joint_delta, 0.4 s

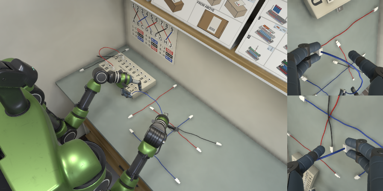R joints -10 2 125 22 -60 161, 573 -78 105, 43 24 -87, -75 -44 -50, 38, tips 0 -28 145, 12 27 147, -12 27 146. L joints 8 8 123 38 -70 151, 598 184 132, 43 -25 -87, 75 -43 50, 52, tips 0 34 145, 12 -35 146, -12 -35 147. Torso joints 519. Base. Camera 4 -576 1218, 43 49 -76, 75 -66 0

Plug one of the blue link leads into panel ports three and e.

R500500500500500500499t500500501i500500500m500499501 L500500500500500500509t500503500i500495501m500495500
